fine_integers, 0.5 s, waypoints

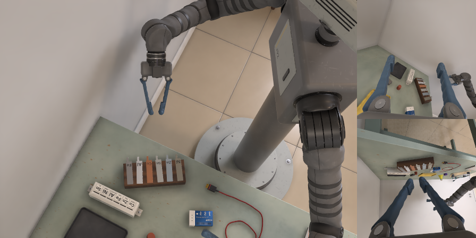R 486 76 956, 0 82 -57, -100 -4 -5, 17. L 383 567 1130, 93 -36 -7, -31 -87 40, 124. Camera 507 654 2315, -6 -37 -93, -100 2 6
48589,7606,95573,-16832,15796,8285,1659,38280,56653,112977,19823,364,17080,12400

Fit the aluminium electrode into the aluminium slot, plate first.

54981,17423,86628,-18802,17952,6501,1659,38262,56662,112976,19809,358,17085,12400
